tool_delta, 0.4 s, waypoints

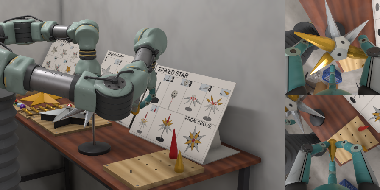R -20 392 1410, -19 91 38, 76 38 -53, 19, tips 0 -18 146, 15 9 145, -15 8 146. L -189 418 1572, 0 100 0, 77 0 63, 118, tips 0 80 146, 52 -31 147, -53 -31 147. Base. Camera 595, 0 25 97, 100 0 0

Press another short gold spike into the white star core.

R496440509534519493485t500526485i471482478m531482476 L501500496500499500499t500489501i504498499m497498500 B500500500
